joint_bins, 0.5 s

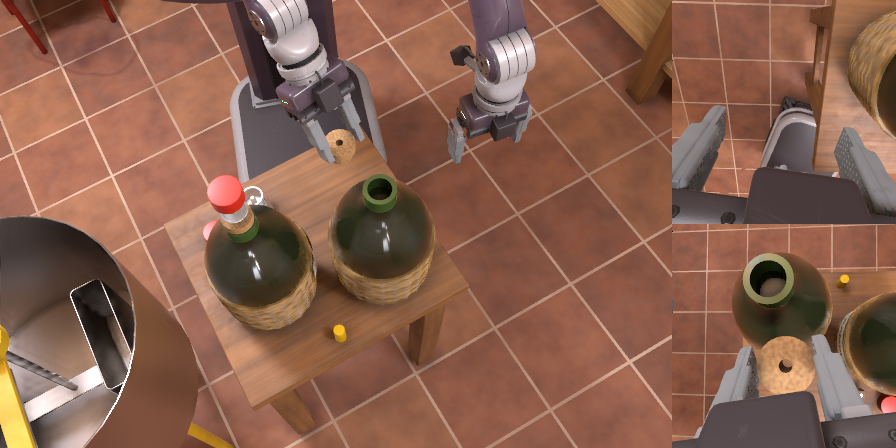R joints -29 22 21 96 -2 12 2, 505 58 350, 43 23 -87, 48 -88 0, 47. L joints 13 41 12 88 0 39 -3, 498 293 255, 0 0 -100, 17 -99 0, 94. Torso joints 659. Base. Camera 1042 23 1219, -42 1 -91, 17 98 -7

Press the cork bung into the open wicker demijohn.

126 172 103 66 131 172 124 95 128 127 128 129 128 128 128 255 128 128 128 128
